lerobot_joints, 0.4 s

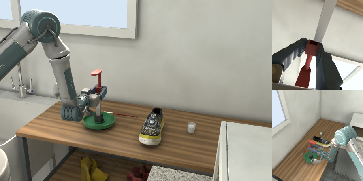R joints 20 47 123 -29 -85 5, 681 -107 196, 98 16 7, -16 99 0, 31. Torso joints 266. Base. Camera -402 -840 692, 84 40 -36, 44 -90 3
{"j1.pos": 19.9, "j2.pos": 46.8, "j3.pos": 122.9, "j4.pos": -29.3, "j5.pos": -85.3, "j6.pos": 4.8, "grip.pos": 34, "t1.pos": 266.3, "forward.pos": 0.0, "left.pos": 0.0, "turn_left.pos": 0.0}

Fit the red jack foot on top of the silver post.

{"j1.pos": 20.1, "j2.pos": 46.9, "j3.pos": 122.6, "j4.pos": -30.5, "j5.pos": -84.8, "j6.pos": 4.8, "grip.pos": 0, "t1.pos": 266.4, "forward.pos": -0.1, "left.pos": 0.1, "turn_left.pos": 0.0}
